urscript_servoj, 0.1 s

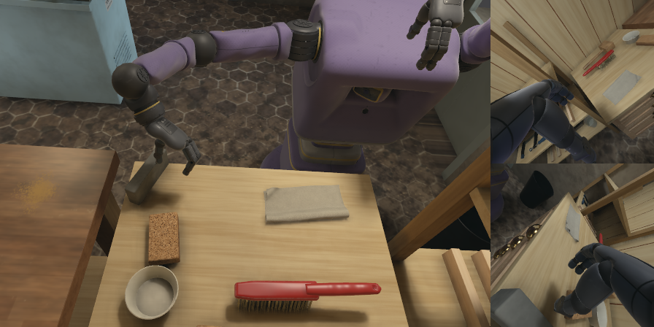R joints 114 73 -80 57 118 -88 -91, 556 -574 87, 33 -11 -94, 29 96 -1, 56, tips 17 5 106, 26 76 106, 7 76 106. L joints 157 -2 -79 74 104 -104 79, 408 -72 333, 0 0 -100, -100 0 0, 83, tips 17 11 104, 26 -92 107, 7 -92 107. Torso joints 197. Camera 1004 -446 694, -60 5 -80, -2 100 7
servoj([1.9884, 1.2683, -1.3966, 0.9917, 2.0580, -1.5439, -1.5952]) # right
rq_move(83) # right
set_thumb([0.017, 0.005, 0.106]) # right
set_index([0.026, 0.076, 0.106]) # right
set_middle([0.007, 0.076, 0.106]) # right
servoj([2.7469, -0.0367, -1.3846, 1.2924, 1.8131, -1.8134, 1.3869]) # left
rq_move(0) # left
set_thumb([0.017, 0.011, 0.104]) # left
set_index([0.026, -0.092, 0.107]) # left
set_middle([0.007, -0.092, 0.107]) # left
set_torso([0.197])

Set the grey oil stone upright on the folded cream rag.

servoj([2.0564, 1.2383, -1.4922, 0.8233, 2.0914, -1.5701, -1.7426]) # right
servoj([2.7476, -0.0369, -1.3843, 1.2911, 1.8133, -1.8141, 1.3859]) # left
